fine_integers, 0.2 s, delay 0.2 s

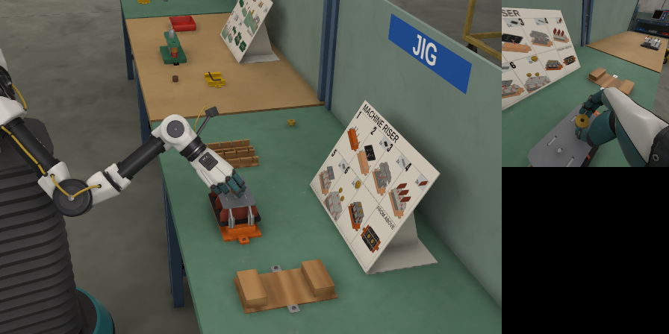R 560 -512 114, 50 10 -86, 18 -98 0, 24, tips 15 25 124, 23 65 125, 6 64 126, -10 43 56, -22 42 51. Base. Camera -2 -1754 960, 38 78 -50, 90 -43 1
56036,-51166,11404,-29666,-2714,-8170,2396,1499,2545,12448,2322,6450,12549,618,6430,12552,-1040,4302,5593,-2196,4180,5107,0,0,0

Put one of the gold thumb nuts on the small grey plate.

55988,-51155,10651,-29851,-1938,-8200,862,1607,3546,12260,2334,6019,12450,610,5898,12316,-1031,4292,5564,-2124,4100,5189,-1,-3,-3
